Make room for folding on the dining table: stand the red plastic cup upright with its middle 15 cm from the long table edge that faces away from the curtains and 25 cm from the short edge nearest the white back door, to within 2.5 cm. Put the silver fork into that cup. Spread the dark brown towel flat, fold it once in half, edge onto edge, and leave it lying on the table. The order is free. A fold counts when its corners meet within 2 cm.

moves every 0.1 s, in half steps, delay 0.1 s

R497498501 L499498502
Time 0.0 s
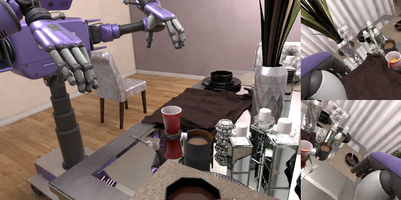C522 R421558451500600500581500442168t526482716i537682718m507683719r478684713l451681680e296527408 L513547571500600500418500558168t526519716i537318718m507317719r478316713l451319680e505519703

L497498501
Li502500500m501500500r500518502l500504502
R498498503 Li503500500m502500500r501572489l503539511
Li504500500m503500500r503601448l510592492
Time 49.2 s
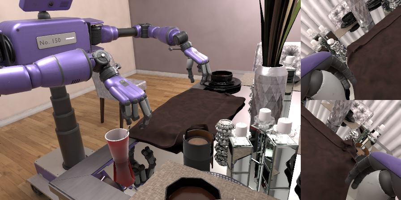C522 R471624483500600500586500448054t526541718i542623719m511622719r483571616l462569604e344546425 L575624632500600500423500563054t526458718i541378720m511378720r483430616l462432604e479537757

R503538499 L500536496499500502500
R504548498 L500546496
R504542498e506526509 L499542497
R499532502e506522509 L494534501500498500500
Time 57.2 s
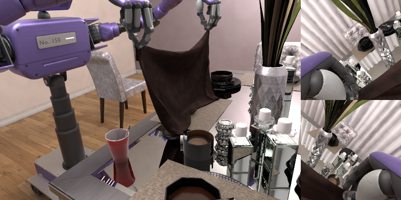C522 R483528476502600499585498448000t530573715i541597719m511594717r482575598l461573588e353497435 L587528622502600499423502563000t528426715i540410718m511404719r482425598l461426589e495513730

R421462559t500520492e490482501 L424460561e486492527
R417470562e491486499 L418472564
R414474562e493488500 L416476568502502504500
R416484563e483472501 L417484566
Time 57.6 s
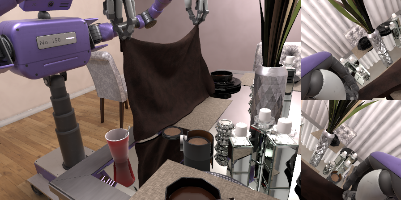C522 R466520488503600499585497448000t530573715i541597719m511594717r482575598l461573588e347491434 L570520635503600499422503563000t528426715i540410718m511404719r482425598l461426589e487513743

R417492562e476462501 L417492566
R414498562e478470501 L417500566
R416506563e475464503 L420506565
R426526555e479478499 L428526559
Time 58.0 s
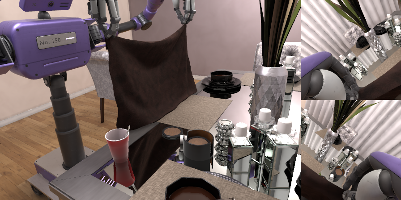C522 R445520503503600499585497448000t530573715i541597719m511594717r482575598l461573588e337479433 L550520651504600499423504563000t528426715i540410718m511404719r482425598l461426589e475519761

R438548546e495508492 L441550550
R463578529e509540485 L464578532
R488596511e517558480 L490596513
R503604499e522566480 L505604503
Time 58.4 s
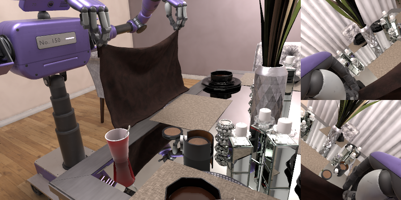C522 R437532510503600498585497448000t530573715i541597719m511594717r482575598l461573588e335479432 L542532658503600500423503563000t528426715i540410718m511404719r482425598l461426589e466524770

R511600493502500504500e516568477 L512600496
R529580480 L530580481499500502500
R551556463498500499500 L553558464497500498500
R572530448498500496500 L573534451498500496500
